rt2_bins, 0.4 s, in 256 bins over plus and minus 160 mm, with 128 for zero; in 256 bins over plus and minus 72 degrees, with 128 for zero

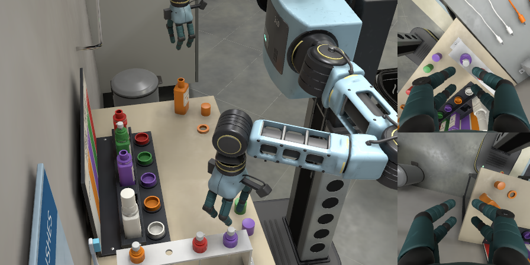R 336 -293 1000, 0 0 -100, -32 95 0, 28, tips 19 -22 131, 19 22 131, -19 22 131, -19 -22 131. L 311 420 997, 1 0 -100, 69 73 0, 28, tips 18 22 131, 19 -22 131, -19 -22 131, -19 22 131. Base. Camera 460 1059 1789, -10 -75 -66, -99 13 0

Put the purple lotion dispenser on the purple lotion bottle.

0 128 128 128 128 128 128 192 128 128 128 128 128 128 128 128 128 128 128 128 125 134 114 128 128 129 192 128 128 128 128 128 128 128 128 128 128 128 128 128 128 128
